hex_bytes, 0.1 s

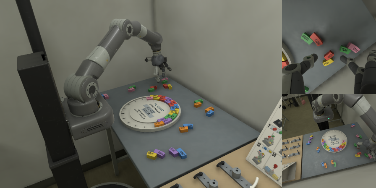R 90 639 1452, 10 99 -3, 45 -2 89, 71, tips 0 -48 176, 30 122 159, 0 46 178, -30 122 159. Base. Camera 720, -4 47 88, 100 9 0

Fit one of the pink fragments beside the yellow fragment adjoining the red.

7EA89B8067C47F25EE872800800800800800800800800800800800800800800800
